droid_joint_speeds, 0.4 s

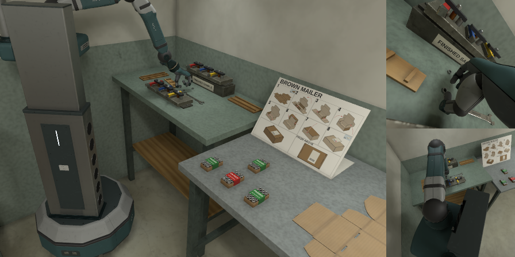R joints 68 69 89 -17 -2, 305 -564 868, -1 -3 -100, 40 -91 3, 13, tips 17 27 106, 18 67 108, 6 43 74. Torso joints 820. Base. Camera -1338 -636 1536, 87 0 -50, 3 -100 4

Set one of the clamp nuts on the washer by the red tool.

[0.01, 0.11, -0.09, -0.02, -0.01, 0.86, 0.000, 0.000, 0.000, 0.000, 0.000, 0.000, 0.000, 0.000, 0.000, 0.000, 0.000, 0.000, 0.000]
